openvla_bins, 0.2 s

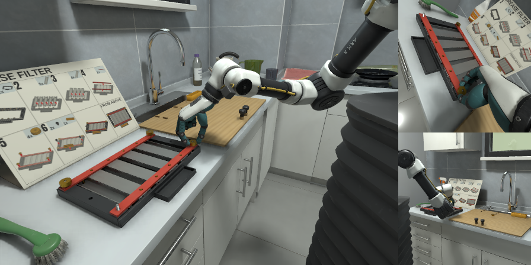R -19 24 687, 2 91 42, -99 7 -9, 18, tips 15 31 124, 25 63 125, 7 63 125, -10 41 58, -21 41 52. Base. Camera 359, -2 -90 -43

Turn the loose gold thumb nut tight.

128 128 128 127 99 115 56 127 121 129 128 133 129 128 133 129 128 127 128 128 128 129 128 128 128
